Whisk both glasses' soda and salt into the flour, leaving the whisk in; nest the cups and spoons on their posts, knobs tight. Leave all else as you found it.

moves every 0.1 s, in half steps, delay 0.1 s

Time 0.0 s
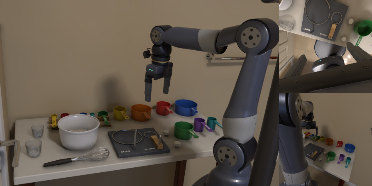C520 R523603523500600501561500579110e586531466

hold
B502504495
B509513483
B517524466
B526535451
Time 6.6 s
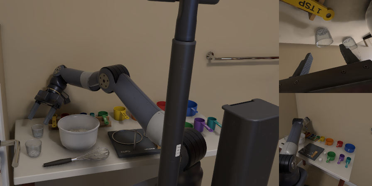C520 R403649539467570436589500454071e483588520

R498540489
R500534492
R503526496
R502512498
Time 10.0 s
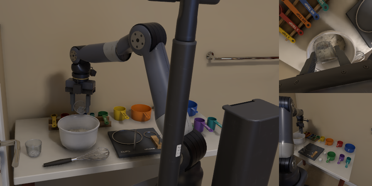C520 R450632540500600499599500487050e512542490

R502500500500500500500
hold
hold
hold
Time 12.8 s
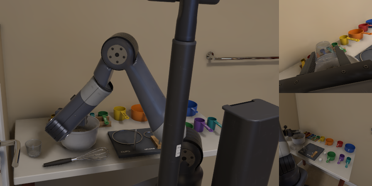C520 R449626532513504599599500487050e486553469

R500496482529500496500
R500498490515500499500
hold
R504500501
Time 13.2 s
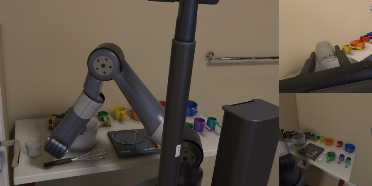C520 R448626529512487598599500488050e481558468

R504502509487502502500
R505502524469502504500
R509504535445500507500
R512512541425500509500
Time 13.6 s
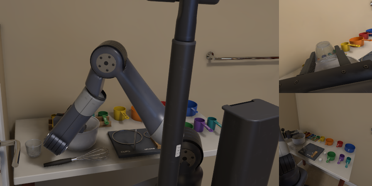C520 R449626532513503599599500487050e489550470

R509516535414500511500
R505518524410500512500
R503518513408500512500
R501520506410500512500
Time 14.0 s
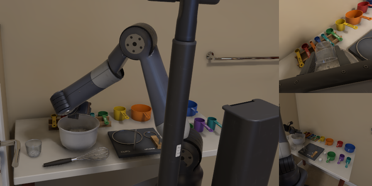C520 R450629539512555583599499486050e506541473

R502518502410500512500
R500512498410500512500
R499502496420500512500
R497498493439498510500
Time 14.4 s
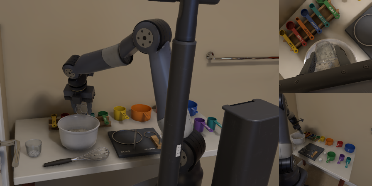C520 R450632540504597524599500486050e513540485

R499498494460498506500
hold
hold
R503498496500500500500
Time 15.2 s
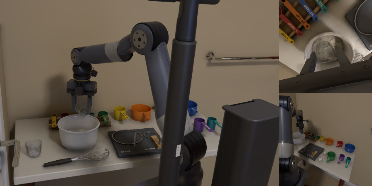C520 R447632539499600496599500485050e508544493

R389492492447524512500
R379508492442526515500
R381534494443526519500
R393558495451522521500
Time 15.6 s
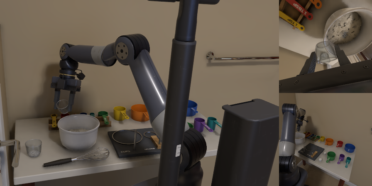C520 R424632538487591460595499468050e492564509

R409580496460520518500
R429586496468516516500
R447584497477514514500
R467566500486510509500
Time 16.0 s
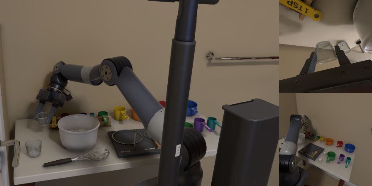C520 R405650537471573439590500457050e483585518

R487540502
R498520502
R502512500
R502510498
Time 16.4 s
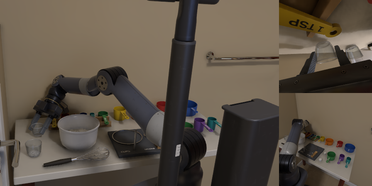C520 R402658537467570437589500454050e482589520

hold
hold
R502500498500500500523
hold
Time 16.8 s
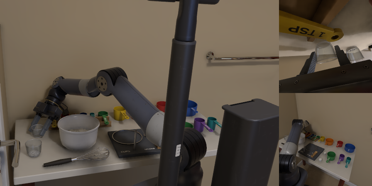C520 R402659537467570437589500454050e482590520

hold
hold
hold
hold
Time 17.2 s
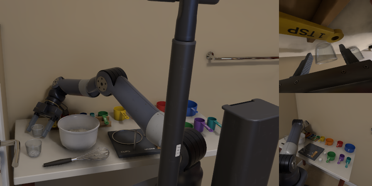C520 R402659536467570437589500454073e481590520

hold
R502468500
R504442499504500499510
R509442487523500488500
R515462475546496477500
R519478469559476479500
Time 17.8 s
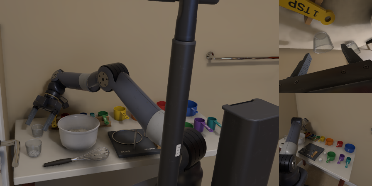C520 R403650535471579445589500454083e483578512

R520492473562452486500
R516500481555430493500
R513498484545414499500
R511496486539406500500
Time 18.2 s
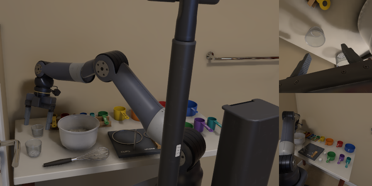C520 R406648530493597477600505494083e481569500

R509494486535406501500
R507496483526404503500
R508494479514402503500
R509494477506400501500
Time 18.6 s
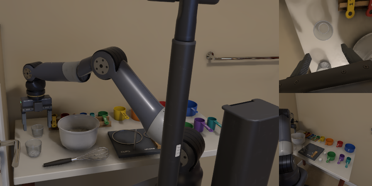C520 R407648526500600499578501562083e481564492

R509496475500398500500
R507496475498400502500
R507498475498400502500
R507498475500398500500
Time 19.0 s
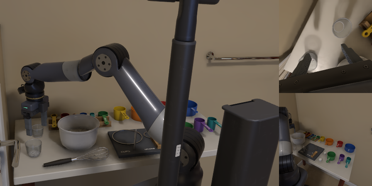C520 R408647521500600500514500599083e483561489

R507496475500400500500
R507498475500400500500
R507498477500400500500
R508498479505400495500
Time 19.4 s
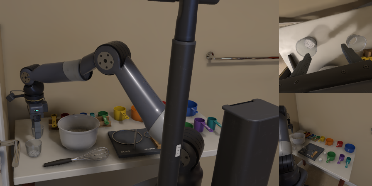C520 R409647516500600500442500582083e484558486

R508498481517402489500
R507498485531406490500
R504496489540408494500
R502494490543410499500
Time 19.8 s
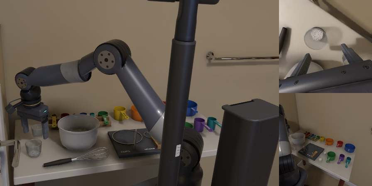C520 R410647512502598518403497523083e486555479

R500496488547416501500
R503494486556438505500
R502490482565462513500
R500486478563478519500
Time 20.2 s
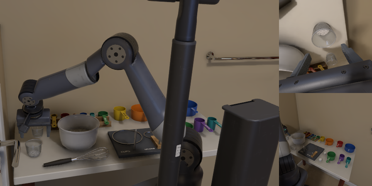C520 R410646509482584551405499468083e492549469

R500486480557490520500
R500488488542498517500
hold
R502496500505500503500
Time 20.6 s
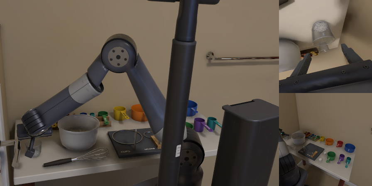C520 R410644505469559575408500462083e490550462

hold
hold
R502498502
hold
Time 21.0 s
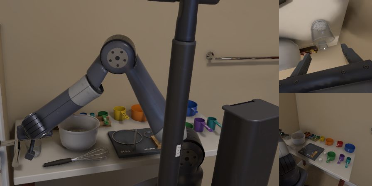C520 R410644505469558575408500461083e489550462

hold
R502498502
hold
hold
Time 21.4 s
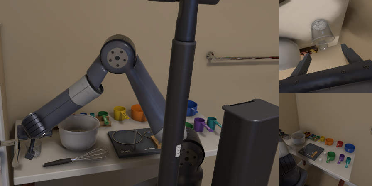C520 R410644506469558575408500462083e489550462

hold
R500520502500500500496
R497540504
R497546505498500500500
R497540504
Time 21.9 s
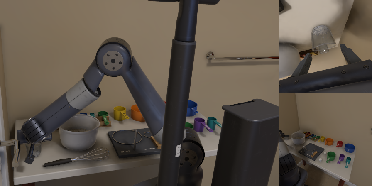C520 R409651506469558575408500462079e485553463

R500532502
R502524500
R502512500
hold
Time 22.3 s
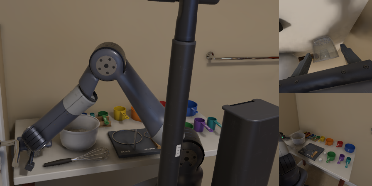C520 R409656506469558575408500462079e482556463

hold
R502498500500500500468
hold
hold
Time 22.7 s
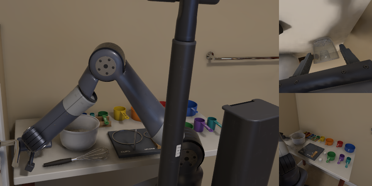C520 R409656506469558575408500462065e482556463

hold
hold
hold
hold
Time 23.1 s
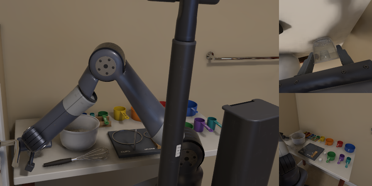C520 R409656506469558575408500462058e482556463

hold
hold
hold
R502500498
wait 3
R502482498
R504464499496500499500
R513456505475502491500
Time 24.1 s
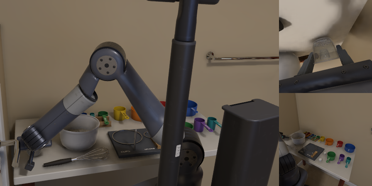C520 R409653506469559574408500462058e484554463

R525458509453502480500
R531462508439506477500
R532470504433510478500
R532474502429520479500
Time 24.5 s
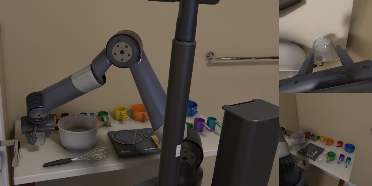C520 R414646508481584550406500465058e494547468

R533470500424532481500
R537458508435550487500
R545448521462568494500
R552444533487582495500
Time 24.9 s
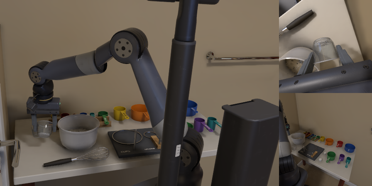C520 R421638510498600507400498494058e497547478

R557450540503588496500
R558466544509590494500
R558482544512590492500
R549496539510578492500
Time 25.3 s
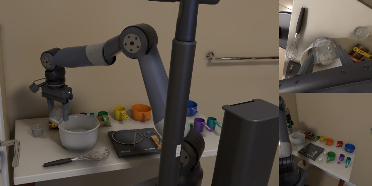C520 R433629518506600507418500557058e503543481

R539504528507560493500
R525506517503538495500
R513504507502516498500
R504500501
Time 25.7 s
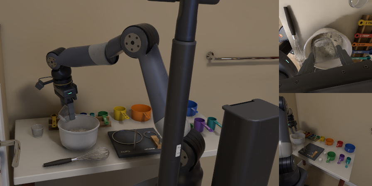C520 R440630524513599508446500584058e504543483

hold
hold
hold
hold
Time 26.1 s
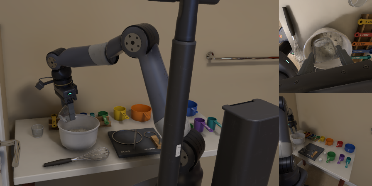C520 R440630524513599508446500584058e504543483

R502502498486500520500
R502506498474500540500
R504506501467500552500
R502506498464500556500
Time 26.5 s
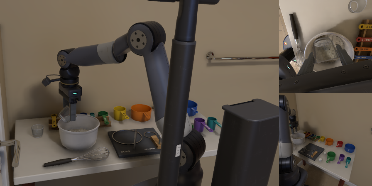C520 R440631524494600496446500584058e509541484

R504504501464502558500
R505500503464502556500
R505496503467500551500
R504494503470500545500
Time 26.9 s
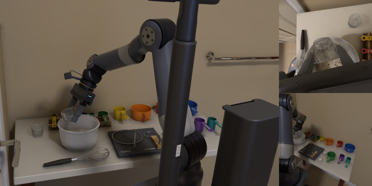C520 R441632524455584471446500584058e518539488

R506492501473500542500
R507490504476500540500
R509490506476500540500
R511490506476500538500
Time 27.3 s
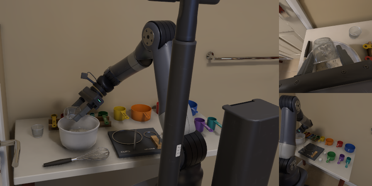C520 R442631526430556455446500584058e520542498

R513490507478500536500
R516492509478500536500
R520494512476500538500
R522494513476500536500
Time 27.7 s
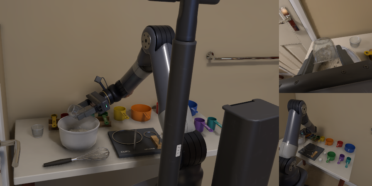C520 R445630527420531449446500584058e520546506

R522496513477500534500
R522496513480500531500
R514498509488500518500
R506498501
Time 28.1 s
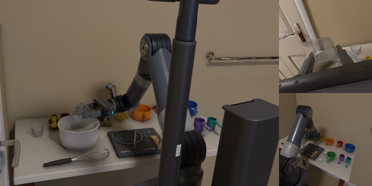C520 R450629530416502446446500584058e519556520

hold
R499498496502500498500
R490500490512500482500
R477504483524500464500
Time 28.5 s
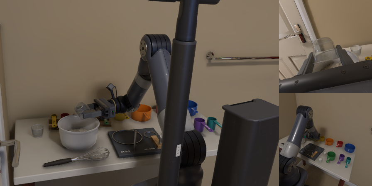C520 R449629530416509446446500584058e519554517

R470506476536498444500
R468510475543498431500
R477512481548500424500
R486512487550500422500
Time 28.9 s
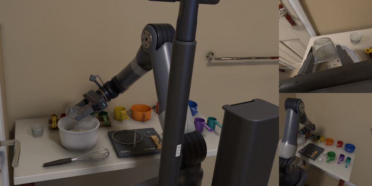C520 R442631525434561456445501584058e520542497

R491506492550500424500
R495500497550500424500
R500496502550500424500
R503492505547500428500
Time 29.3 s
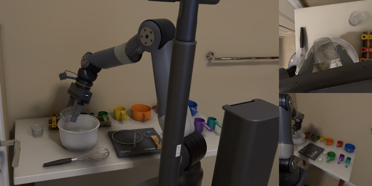C520 R440632524480597487445500584058e514540485

R504490503539502440500
R504490503529502457500
R505494503515502477500
hold
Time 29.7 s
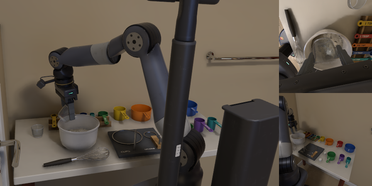C520 R440630524512599508446499584058e505543483

hold
R504500499
R501500496500496500500
R490494490498480502500
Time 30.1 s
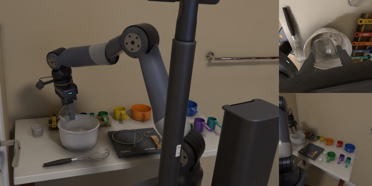C520 R440630524513599508446500584058e504543483

R477490481495458505500
R463494470493434507500
R451504459490418508500
R446520454488410508500
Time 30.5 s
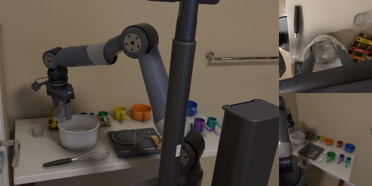C520 R432630518505600507414501551058e503544481

R448536455491410506500
R451550459502412502500
R453554468518420504500
R461550482545434509500
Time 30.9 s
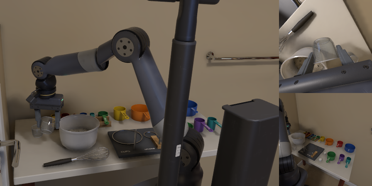C520 R420640509498599511401499489058e496547479

R469538494568452516500
R470528496575470521500
R470522496571484525500
R473524494565492523500
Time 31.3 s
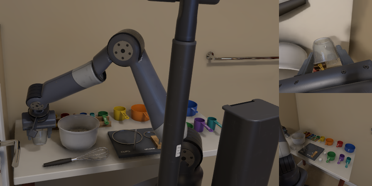C520 R413648507479581555407500464058e493548468

R477530493554496523500
R483530494539498518500
R492524498518500510500
R500518502505500503500
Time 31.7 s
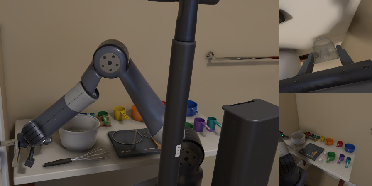C520 R409654506469559575408500462058e485554463

R502512500
R502510500
hold
R502500500
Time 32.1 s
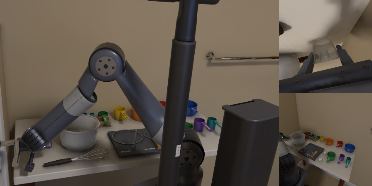C520 R409656506469558575408500462058e482556462

hold
hold
R502500500500500500523
hold
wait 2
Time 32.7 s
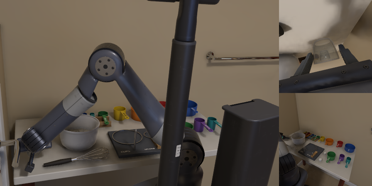C520 R409657506469558575408500462079e482556462

hold
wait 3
R502480500
R502464500
R502456500
